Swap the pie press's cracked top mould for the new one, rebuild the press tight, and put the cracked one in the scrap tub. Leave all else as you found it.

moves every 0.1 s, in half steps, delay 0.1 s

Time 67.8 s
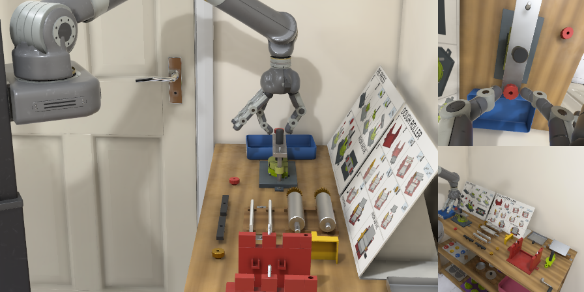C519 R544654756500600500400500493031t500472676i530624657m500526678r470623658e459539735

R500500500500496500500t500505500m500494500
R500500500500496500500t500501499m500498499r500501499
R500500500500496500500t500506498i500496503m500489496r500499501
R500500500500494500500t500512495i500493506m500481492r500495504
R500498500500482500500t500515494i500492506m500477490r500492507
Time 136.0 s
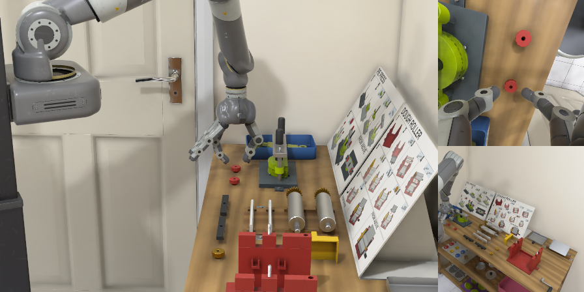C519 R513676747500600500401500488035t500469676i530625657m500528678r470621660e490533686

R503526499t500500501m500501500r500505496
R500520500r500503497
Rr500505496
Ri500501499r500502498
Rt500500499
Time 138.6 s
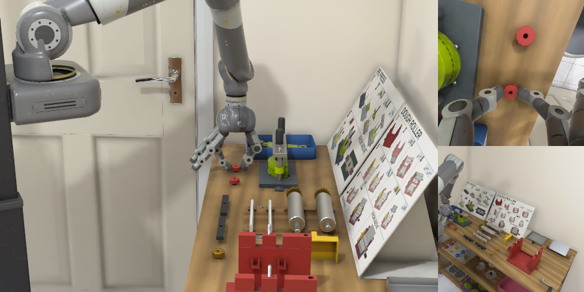C519 R513678747500600500401500488022t500476675i530615665m500521677r470617664e490533686

R501410498i500493505m500484494r500492505
R501396498i500496502r500492505
R502390501i500497502r500492505
R519400506497494501500r500492505e480456472
R548416514497484501500i500496502r500492504
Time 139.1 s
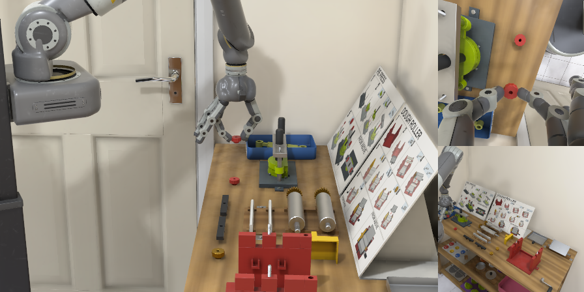C519 R513651747501600501401501488022t500476675i530607671m500521677r470605672e483516679

R576444519499476502500i500498501
R595478524499470502500i500498501r500496502
R603502526500468500500i500497502r500496502
R601514527500468500500
R575524521500476500500
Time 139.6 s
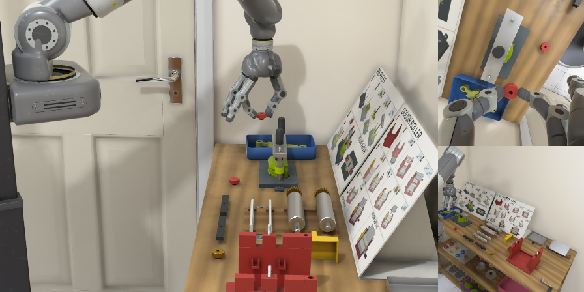C519 R537642753499600500407499463022t500476675i530603673m500521677r470596676e489528682

R539540511501488498500i500500499r500499500
R512538502
R500520500i500500499
R497504501501500498500i500495502
hold
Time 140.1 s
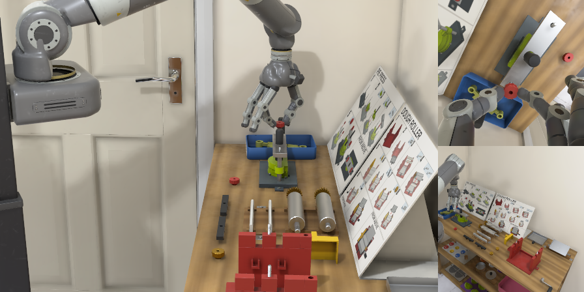C519 R544649756500600500411500455022t500476675i530601673m500521677r470594676e491535685

Ri500494503
R503504499
R502514501
R499518502
R499516502
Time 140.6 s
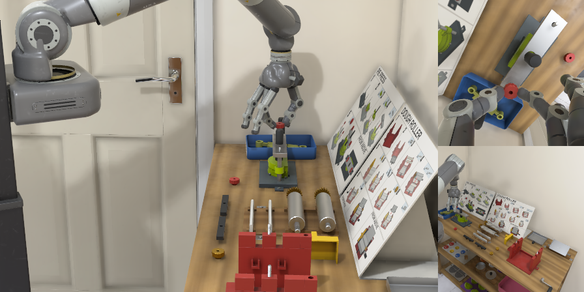C519 R544651756500600500411500455022t500476675i530595676m500521677r470594676e492537686

R501512498
R501510498
R500508500
R500504500
hold
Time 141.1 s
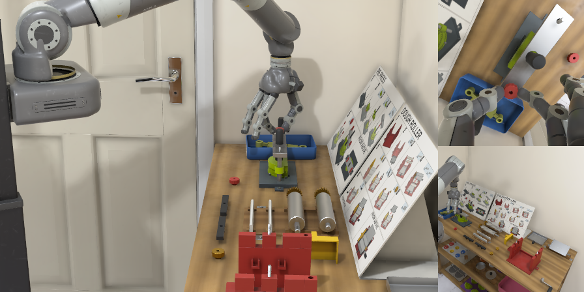C519 R544654756500600500411500455021t500476675i530595676m500521677r470594676e492538686

hold
R500502500500518500500
R501502498500542500500
R499504497500570500500e484480528
R499504497500592500500e470466551
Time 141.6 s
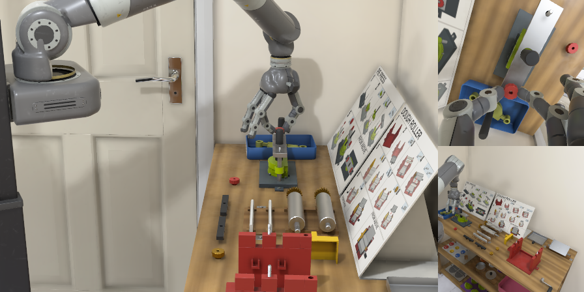C519 R544654756500600500401500484021t500476675i530595676m500521677r470594676e491536689

R500502500500602500500
R501502498500604500500
R501502498500604500500
R501502498498604499500
R499502497498602499500
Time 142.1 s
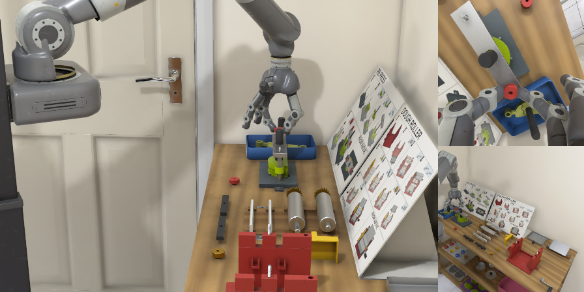C519 R544654756500600500433500574021t500476675i530595676m500521677r470594676e485531698

R499502497500602500500
R499502497500604500500
R498502499500606500500
R498502499500606500500
R498502499500606500500
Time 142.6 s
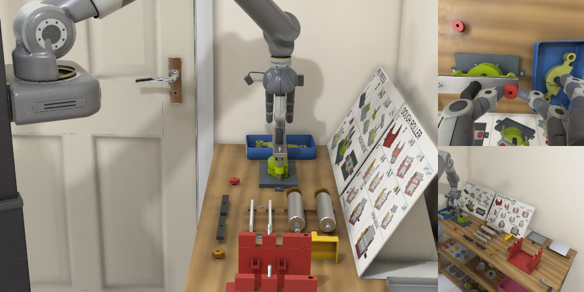C519 R545654756501600500527500596021t500476675i530595676m500521677r470594676e481529704

R498502499500608500500
R497502501500608500500
R497502501500606500500
R497502501502608501500
R497502501502612501500
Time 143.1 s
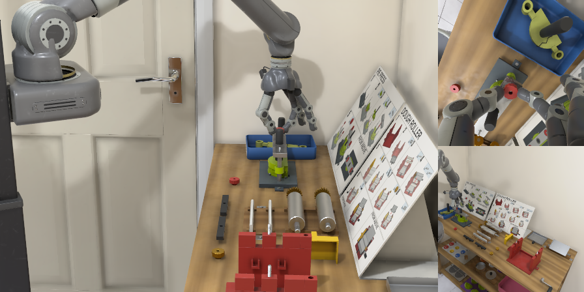C519 R545654755500600500597500524021t500476675i530595676m500521677r470594676e476529711

R497502501500612500500
R497502503500612500500
R497502503500612500500
R499502502500612500500
R499502502500614500500
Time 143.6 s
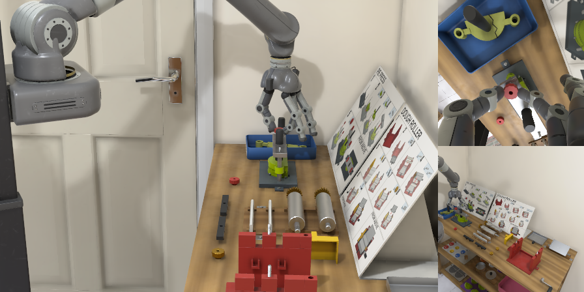C519 R544654755500600500566500425021t500476675i530595676m500521677r470594676e470530720

R499502502500614500500
R499502502500612500500
R499502502500612500500
R500502500500614500500
R500502500498612499500
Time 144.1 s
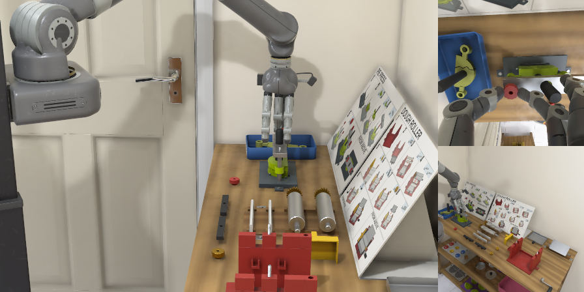C519 R544654756500600501463500407021t500476675i530595676m500521677r470594676e464534728

R500502500498612499500
R500502500500612500500
R500502500500610500500
R501502498500604500500
R500500500500570500500
